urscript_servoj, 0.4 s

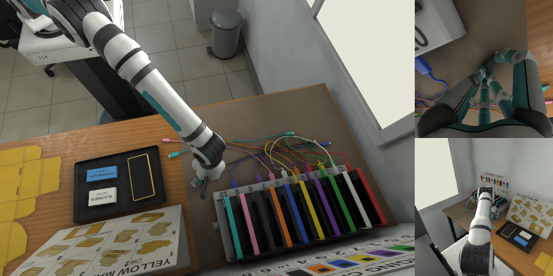R joints -38 70 54 -2 55 -156, 617 431 839, 2 -2 -100, -96 -27 -2, 0, tips 0 -7 150, 42 -13 145, 6 5 151, -4 9 150, -8 0 151. Torso joints 734. Base. Camera 796 407 1599, -38 6 -92, 19 98 -2
servoj([-0.6678, 1.2208, 0.9465, -0.0353, 0.9664, -2.7312])
rq_move(255)
set_thumb([0.000, -0.007, 0.150])
set_index([0.042, -0.013, 0.145])
set_middle([0.006, 0.005, 0.151])
set_ring([-0.004, 0.009, 0.150])
set_little([-0.008, 0.000, 0.151])
set_torso([0.734])
set_base([0.000, 0.000, 0.0000])

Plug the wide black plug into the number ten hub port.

servoj([-0.6713, 1.2225, 0.9495, -0.0468, 0.9689, -2.7217])
rq_move(245)
set_thumb([0.000, 0.010, 0.141])
set_index([0.032, -0.010, 0.143])
set_middle([-0.006, -0.010, 0.141])
set_ring([0.005, -0.008, 0.140])
set_little([0.012, 0.004, 0.141])
